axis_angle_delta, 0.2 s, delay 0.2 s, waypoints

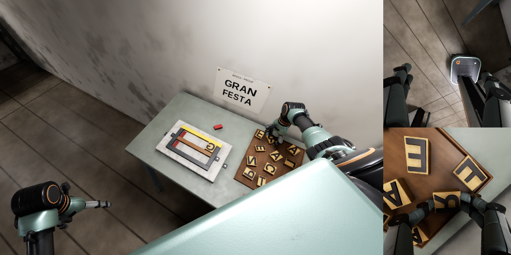R 383 -631 894, 0 0 -100, 97 -26 0, 45, tips 0 -31 145, 12 31 146, -12 31 146. L 363 279 1001, 0 0 -100, 0 -100 0, 126, tips 0 75 145, 12 -74 147, -12 -74 147. Base. Camera 119 -31 1676, 53 -24 -81, -41 -91 0

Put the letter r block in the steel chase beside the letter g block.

right position: 0.3 1.0 4.3; rotation: 0.21 0.11 -0.97 0.6; gripper: 3.0; thumb: 0.0 1.3 -0.3; index: 0.0 -1.0 -0.2; middle: 0.0 -1.1 -0.2
left position: 0.0 0.1 0.0; rotation: -0.68 -0.73 -0.03 0.1
base: 0.1 0.0 0.0
